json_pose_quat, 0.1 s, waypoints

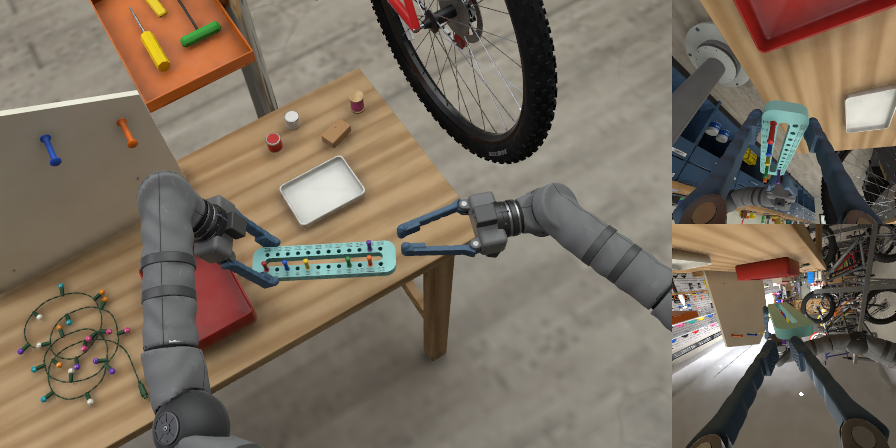R 605 75 154, 8 100 1, -99 8 -7, 16. L 640 316 149, -11 -42 -90, 97 -25 0, 58. Camera 67 217 1245, 48 -3 -87, -25 -96 -11
{"right": {"position": [0.605, 0.075, 0.154], "rotation": [0.537, -0.498, 0.500, 0.462], "gripper": 0.016}, "left": {"position": [0.640, 0.316, 0.149], "rotation": [0.137, 0.770, 0.598, -0.178], "gripper": 0.058}}

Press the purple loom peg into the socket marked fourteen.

{"right": {"position": [0.606, 0.103, 0.172], "rotation": [0.528, -0.485, 0.511, 0.474]}, "left": {"position": [0.640, 0.316, 0.150], "rotation": [0.138, 0.770, 0.598, -0.176], "gripper": 0.049}}
